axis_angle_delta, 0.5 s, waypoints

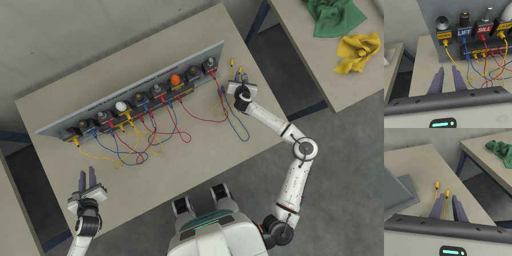R 702 -399 58, 61 -35 -71, -49 -87 0, 26. L 487 381 239, 70 9 -70, 13 -99 0, 26. Base. Camera 398 -32 1284, 11 -4 -99, -34 -94 0

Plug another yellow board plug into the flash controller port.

right position: 3.1 -1.6 -3.5; rotation: 0.01 0.00 -1.00 1.4
left position: 0.0 0.0 0.0
base: 0.0 0.0 0.0
